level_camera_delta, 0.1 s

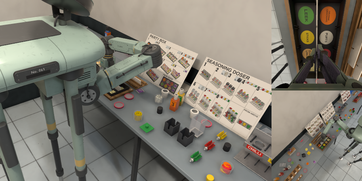R -129 763 1279, 0 100 -1, 75 0 66, 2. Base. Camera 819, 4 55 83, 100 -7 0

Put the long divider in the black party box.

R500506500500500500498 B500500500
